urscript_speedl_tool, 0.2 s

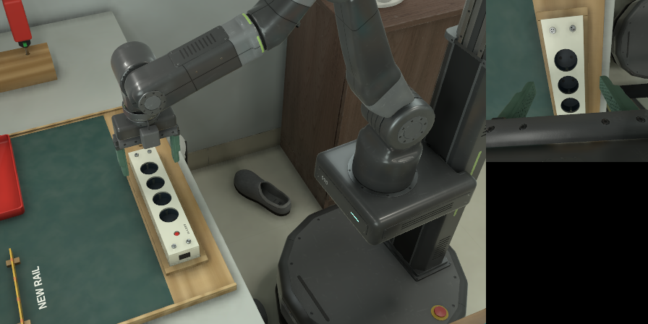R -181 813 809, 0 100 0, 92 0 38, 92. Camera 910, 0 71 71, 100 0 0

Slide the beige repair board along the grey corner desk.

speedl(in_tool([0.003, 0.002, 0.084, 0.00, 0.00, 0.00]), a=5)
rq_move(42)
